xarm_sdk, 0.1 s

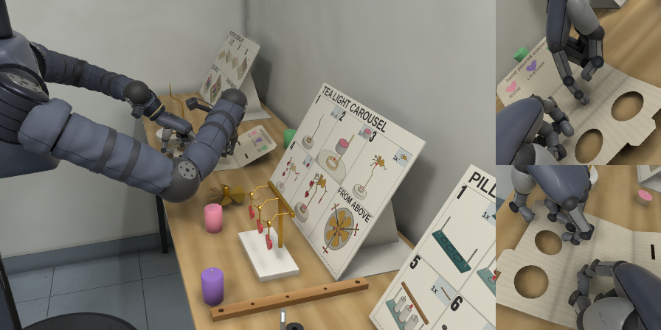R 511 44 799, -30 -9 -95, 30 93 -19, 0, tips 33 78 95, 28 111 121, 5 40 64, -10 38 59, -22 37 55. L 458 164 794, 7 -3 -100, -92 38 -7, 31, tips 15 -15 107, 16 -78 108, 6 -44 74, -10 -40 66, -22 -39 60. Base. Camera 155 -1129 1355, 33 85 -42, 93 -38 -2
right.set_servo_cartesian([510.7, 43.5, 798.8, -168.9, -14.4, 159.2])
right.set_gripper_position(0)
right.move_thumb(32.8, 78.1, 94.6)
right.move_index(28.4, 110.6, 120.8)
right.move_middle(5.4, 40.5, 64.1)
right.move_ring(-9.8, 37.5, 59.0)
right.move_little(-21.7, 37.2, 54.7)
left.set_servo_cartesian([458.2, 164.5, 794.5, -175.9, 0.0, -112.6])
left.set_gripper_position(273)
left.move_thumb(15.0, -15.1, 107.3)
left.move_index(16.0, -78.3, 107.6)
left.move_middle(6.1, -43.6, 74.1)
left.move_ring(-9.8, -40.0, 66.0)
left.move_little(-21.6, -39.2, 59.6)
base.move(0.0, 0.0, 0.0)

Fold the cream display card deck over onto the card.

right.set_servo_cartesian([509.3, 42.4, 792.6, -167.3, -14.4, 159.1])
right.move_thumb(33.1, 77.5, 94.2)
right.move_index(28.0, 107.0, 122.4)
right.move_middle(5.4, 40.5, 64.0)
right.move_ring(-9.8, 37.6, 58.8)
right.move_little(-21.5, 37.2, 54.7)
left.set_servo_cartesian([461.0, 164.4, 795.8, -175.8, 0.0, -112.7])
left.set_gripper_position(255)
left.move_thumb(14.9, -16.4, 106.5)
left.move_index(15.9, -78.3, 107.5)
left.move_middle(6.1, -43.4, 73.3)
left.move_ring(-9.8, -40.0, 65.3)
left.move_little(-21.2, -39.1, 58.9)
